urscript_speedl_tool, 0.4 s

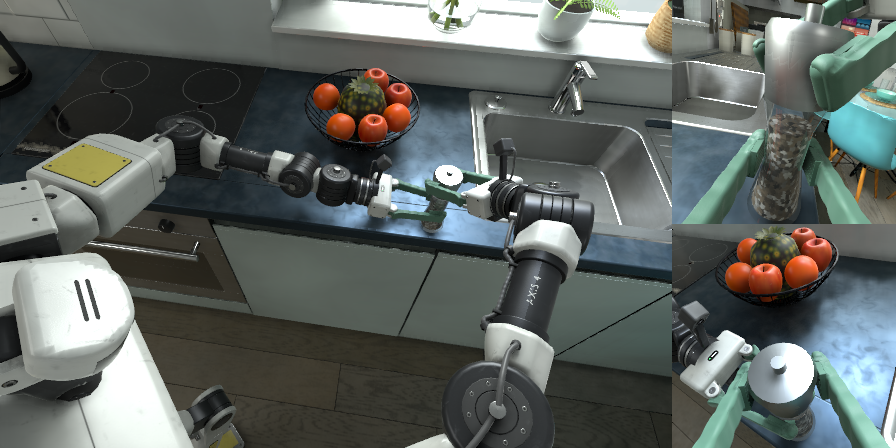R 241 618 529, -39 56 73, 88 0 48, 55. L 247 704 525, 98 15 -13, -13 -1 -99, 35. Camera 769, 1 83 56, 100 -1 0

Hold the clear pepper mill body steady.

speedl(in_tool([-0.001, 0.004, 0.002, -0.52, -0.01, 0.35]), a=5) # right
rq_move(161) # right
speedl(in_tool([-0.001, -0.002, -0.002, -0.01, 0.00, 0.02]), a=5) # left
rq_move(253) # left
